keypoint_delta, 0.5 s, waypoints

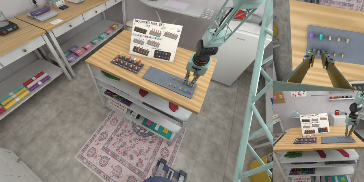R 400 736 639, 9 99 15, -86 0 51, 26. Camera 778, 0 80 60, 100 0 0

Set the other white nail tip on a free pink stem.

R500503500477501513522501486
